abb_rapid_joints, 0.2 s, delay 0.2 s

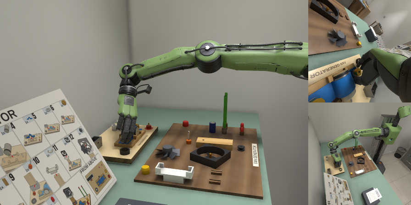R joints -49 99 30 73 55, 341 -728 60, 21 -23 -95, 74 67 0, 32, tips 15 23 124, 24 71 126, 7 70 125, -10 40 66. Torso joints 607. Base. Camera 1083 -176 428, -83 -48 -27, -49 87 -3
MoveAbsJ [-49.0,98.5,29.6,73.1,55.2], vmax, fine, tool0;
g_MoveTo 32.2;
Set_thumb [15.2,23.3,124.4];
Set_index [24.0,70.6,125.5];
Set_middle [6.6,70.3,125.0];
Set_ring [-9.8,40.0,65.7];
Set_torso [607.4];
Set_base [0.0,0.0,0.0];

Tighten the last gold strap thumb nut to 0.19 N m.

MoveAbsJ [-45.5,95.9,30.0,75.8,38.6], vmax, fine, tool0;
g_MoveTo 27.0;
Set_thumb [15.2,27.2,124.4];
Set_index [24.0,65.6,125.5];
Set_middle [6.6,66.3,125.0];
Set_ring [-9.8,40.3,65.1];
